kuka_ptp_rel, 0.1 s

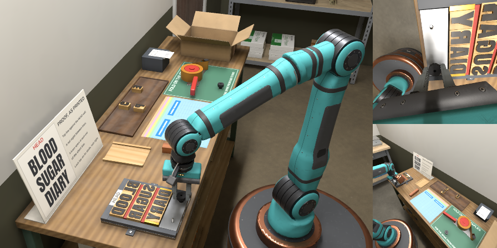R joints -18 -8 120 0 68 123, 529 152 46, 0 0 -100, 97 -25 0, 29. Camera 662 1046 942, -13 -81 -57, -99 14 2

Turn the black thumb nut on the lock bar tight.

PTP_REL {A1 -0.02, A2 -0.03, A3 0.08, A4 -0.03, A5 -0.14, A6 6.54}
GRIP(18.3)
